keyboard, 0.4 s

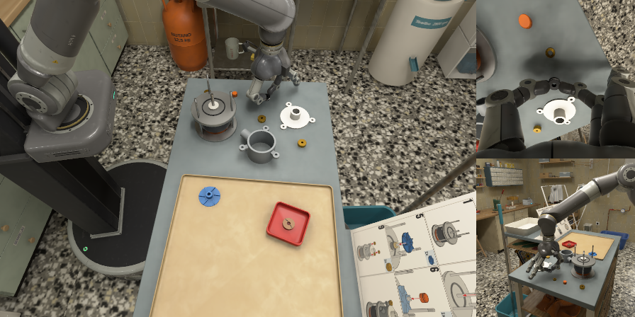R 79 670 657, 0 100 0, 72 0 69, 14, tips 0 -22 159, 30 108 171, 0 15 160, -30 110 168. Camera 1563, -2 85 53, 100 2 0

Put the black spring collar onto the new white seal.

> a22 r91 s12 e9 x14 index 0 -3 2 ring 0 -9 6
